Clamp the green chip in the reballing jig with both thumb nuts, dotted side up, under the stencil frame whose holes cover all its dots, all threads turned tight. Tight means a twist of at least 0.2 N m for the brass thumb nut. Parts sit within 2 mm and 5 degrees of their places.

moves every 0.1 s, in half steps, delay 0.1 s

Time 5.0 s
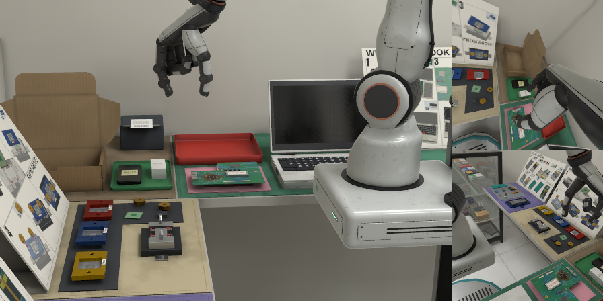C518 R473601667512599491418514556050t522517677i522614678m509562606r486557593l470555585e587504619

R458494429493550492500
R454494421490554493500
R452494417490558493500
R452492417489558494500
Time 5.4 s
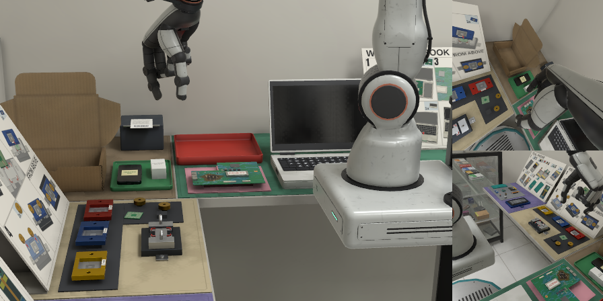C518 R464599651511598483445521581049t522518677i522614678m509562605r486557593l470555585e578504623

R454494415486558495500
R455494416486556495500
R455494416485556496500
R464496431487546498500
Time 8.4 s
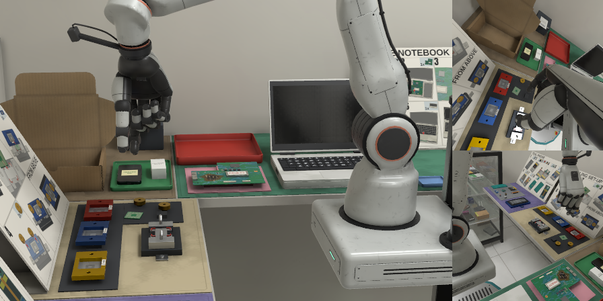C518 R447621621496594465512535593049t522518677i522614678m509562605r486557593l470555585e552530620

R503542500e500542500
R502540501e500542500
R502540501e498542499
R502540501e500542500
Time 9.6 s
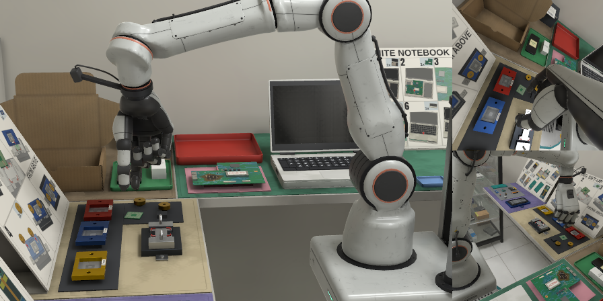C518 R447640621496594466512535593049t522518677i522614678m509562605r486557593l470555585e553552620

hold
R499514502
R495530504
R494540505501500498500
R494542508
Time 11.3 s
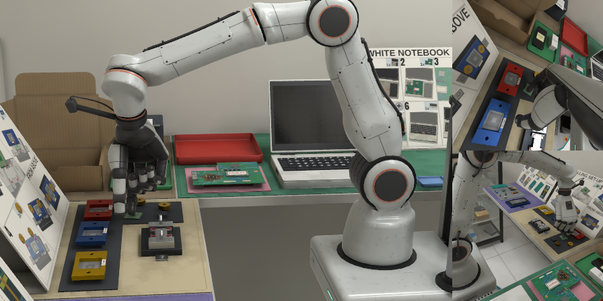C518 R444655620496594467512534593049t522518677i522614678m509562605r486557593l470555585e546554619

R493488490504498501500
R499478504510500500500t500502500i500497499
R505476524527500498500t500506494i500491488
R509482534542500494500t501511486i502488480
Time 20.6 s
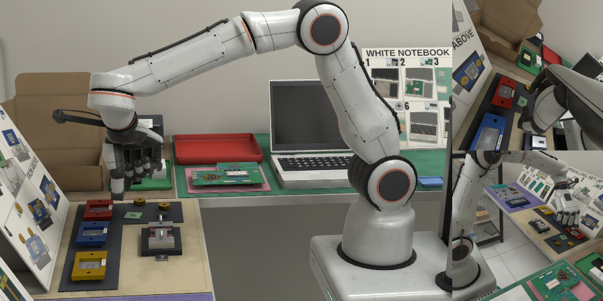C518 R443650627500600501513499599024t523535655i524597656m509562605r486557594l470555585e540557614

R510466493466500505500t498488519i499508517
R511462488458500506500t502492511
R509464492464498505500t501496505i500503503
R506474495475498504500t501496501
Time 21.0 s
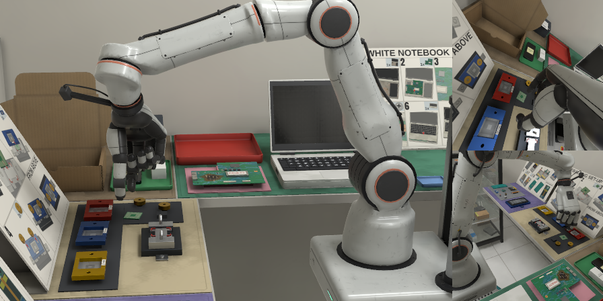C518 R444644623497598478513522597046t521519676i522611677m509562605r486557594l470555585e547554618

R504486498486500502500t502499500
Rt499500500
hold
hold
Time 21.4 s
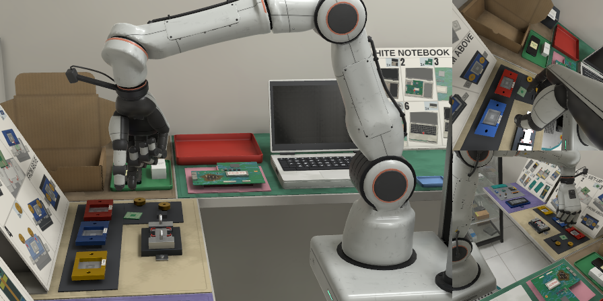C518 R445640622496594467512534593049t522518677i521615678m509562605r486557594l470555585e550552620

R503514500
R503530500
R501540498
R500540500
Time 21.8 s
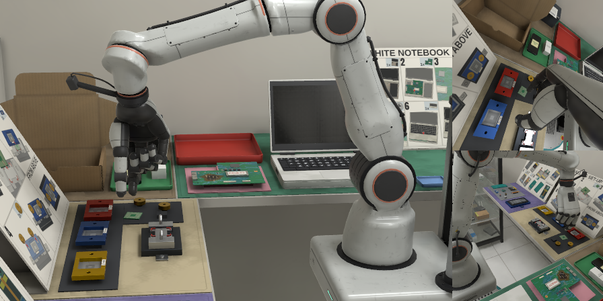C518 R445645622496594467512534593049t521518677i521615678m509562605r486557594l470555585e550553620

R502540501
R502532501
R503524500
R503516500
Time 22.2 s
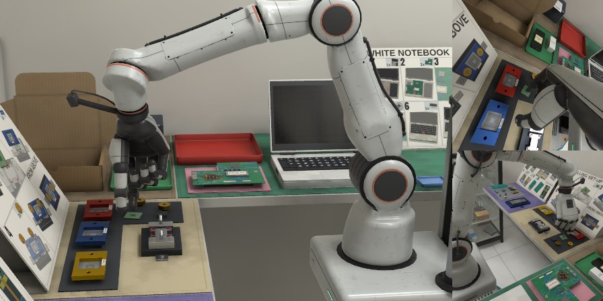C518 R445653622496594467512534593049t521518677i521615678m509562605r486557594l470555585e548553620

R502510501
R502506501
R502504501
R500504497
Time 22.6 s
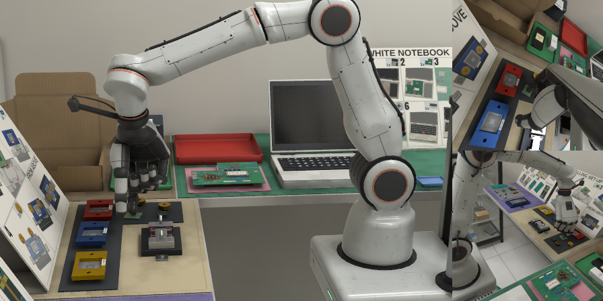C518 R445655622496594467512533594049t521518677i521614678m509562605r486557594l470555585e547553620

R494504488i500501500
R487504480
R484504475i501501500
R484502475
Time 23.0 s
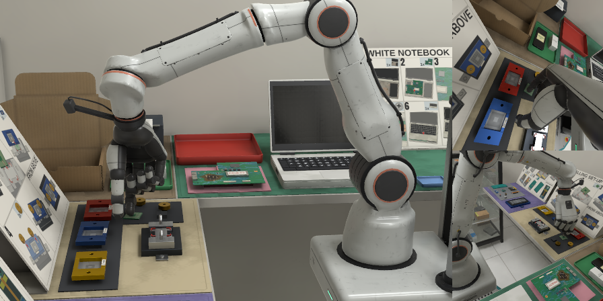C518 R443655619496595468512533594049t521518677i521615678m509562605r486557594l470555585e546554619

R492490487503500500500
R499478504511500498500t500502499i500497498
R506474525527500498500t501506494i500491488
R508480536541498496500t501510485i501487479
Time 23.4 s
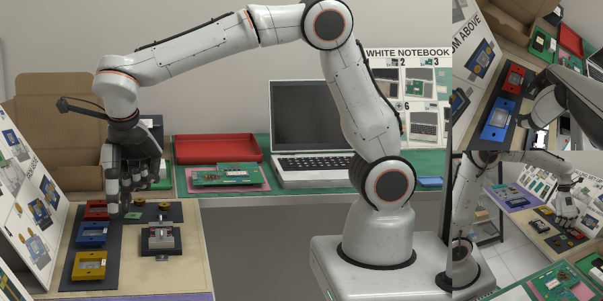C518 R441652619497597474513526596046t521520676i522612676m509562605r486557594l470555585e544555617

R508488533542500494500t501509483i502490483
R506490525534500495500t500502492i502492492
R504496515520500497500t501504492i501497498
Rt500502497
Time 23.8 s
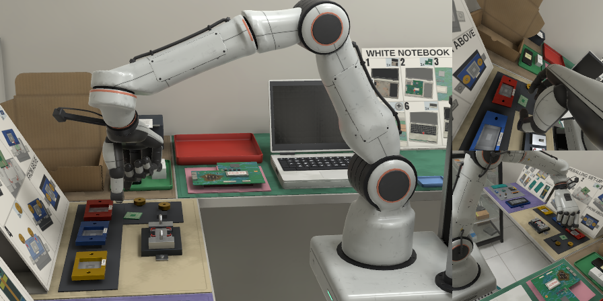C518 R443650626500600500512500599029t523529661i524598657m509562605r486557594l470555585e541557614

Rt500506497i500496499m500500498r500500498l501500499
Rt500500498i500499500m500500501r500500499l501500500
Rt501503498m500500501r500500501
Rm500500501r500500501
Ri500499500
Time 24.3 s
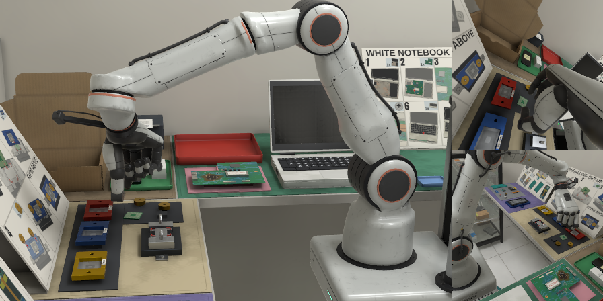C518 R443650627500600502513498599023t523534655i524596656m509562606r486557594l470555585e540557614

R504490498492500501500t500500503i499500503
R506480495480500503500t500494513i498507513
R509468494469500504500t501488519i498512518
R512462491459500504500t499487515i499512514
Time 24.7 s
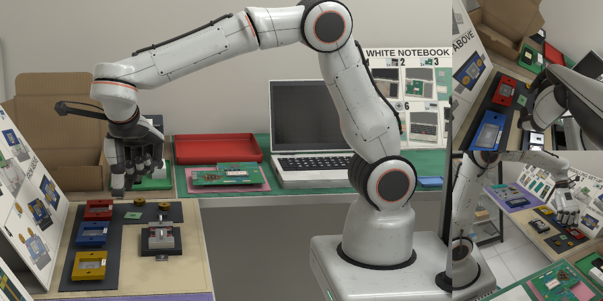C518 R443648625499600492513508599029t524531664i522602667m509562606r486557594l470555585e543556615

R510462490461500506500
R508470493469500504500t498496502i500506503
R505482496483500502500t501498501
R503492500t501498501
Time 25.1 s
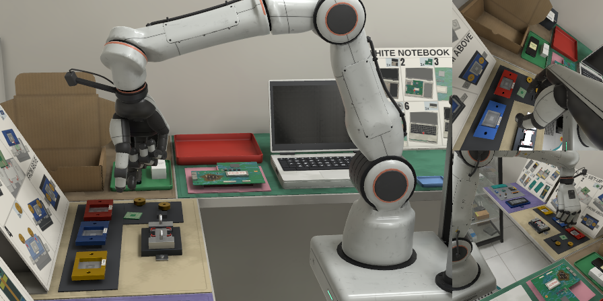C518 R445641622496595468512532594046t522520676i522613677m509562606r486557594l470555585e550553620

R503496500497500500500t499498500
R502498501t498499500
hold
R502508501
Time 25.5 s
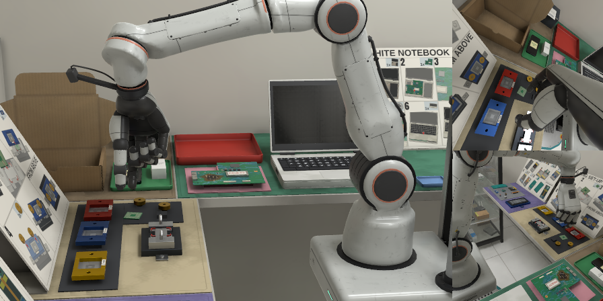C518 R445640622496594466512534593049t521518676i522615678m509562606r486557594l470555585e551552620

R503522500
R501536498
R501542498
R503540500
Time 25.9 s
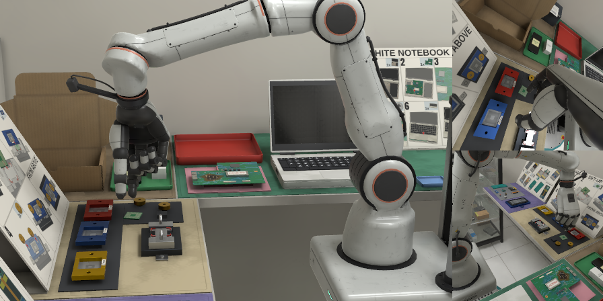C518 R445646621496594466512534593049t521518676i522615678m509562606r486557594l470555585e550553620

R503536500
R502526501
R502518501
R502512501
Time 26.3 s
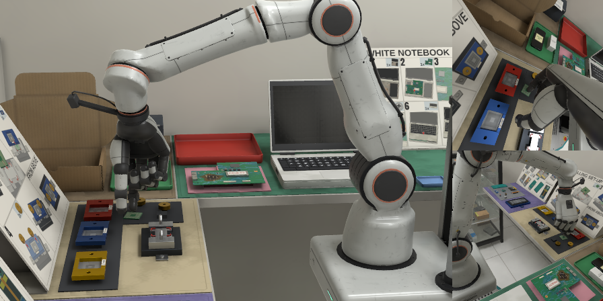C518 R445653621496594466512534593049t521518676i522615678m509562606r486557594l470555585e548553620

R502508501
R502504501
R502502501
R508502496
R517502490
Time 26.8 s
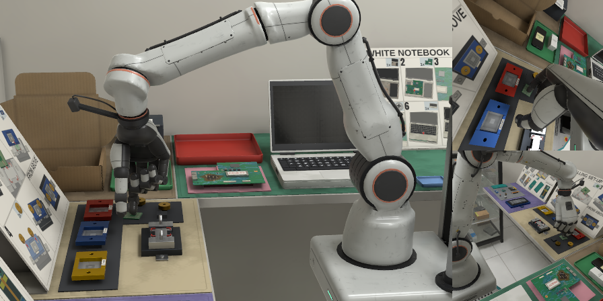C518 R445655621496594466512534593049t521518676i522614678m509562606r486557594l470555585e548553620

R525502486
R527502488i499501500
R520494493503500500500
R510480503508500499500t500501500i499500499
